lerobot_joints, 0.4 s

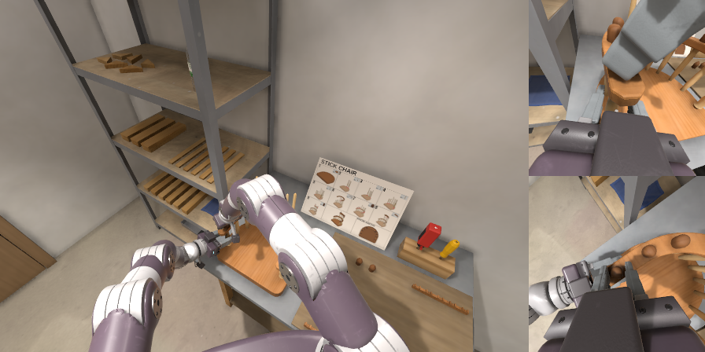R joints -20 64 11 72 -1 7 1, 606 14 980, 41 15 -90, 35 -94 0, 30. L joints 0 96 17 43 -71 -60 25, 604 11 896, 47 -81 -34, -87 -50 0, 44. Torso joints 890. Base. Camera 25 -17 1771, 71 -16 -69, -22 -98 0
{"right_j1.pos": -20.4, "right_j2.pos": 64.2, "right_j3.pos": 10.8, "right_j4.pos": 71.8, "right_j5.pos": -0.7, "right_j6.pos": 7.5, "right_j7.pos": 0.9, "right_grip.pos": 32, "left_j1.pos": 0.4, "left_j2.pos": 95.7, "left_j3.pos": 16.9, "left_j4.pos": 42.7, "left_j5.pos": -70.9, "left_j6.pos": -59.9, "left_j7.pos": 24.5, "left_grip.pos": 46, "t1.pos": 889.8, "forward.pos": 0.0, "left.pos": 0.0, "turn_left.pos": 0.0}

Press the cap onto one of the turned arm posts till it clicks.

{"right_j1.pos": -20.6, "right_j2.pos": 64.2, "right_j3.pos": 10.9, "right_j4.pos": 71.8, "right_j5.pos": -1.1, "right_j6.pos": 7.3, "right_j7.pos": 1.4, "right_grip.pos": 32, "left_j1.pos": 0.6, "left_j2.pos": 96.1, "left_j3.pos": 16.3, "left_j4.pos": 42.3, "left_j5.pos": -71.4, "left_j6.pos": -59.8, "left_j7.pos": 25.3, "left_grip.pos": 38, "t1.pos": 889.8, "forward.pos": 0.0, "left.pos": 0.0, "turn_left.pos": 0.0}
